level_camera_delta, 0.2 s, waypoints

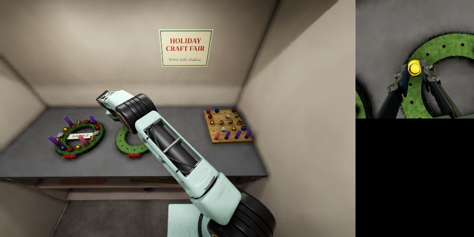R -347 651 601, -2 94 35, 100 1 2, 26. Base. Camera 727, 0 72 70, 100 0 0

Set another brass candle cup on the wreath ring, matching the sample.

R500505499500500500491 B500500500
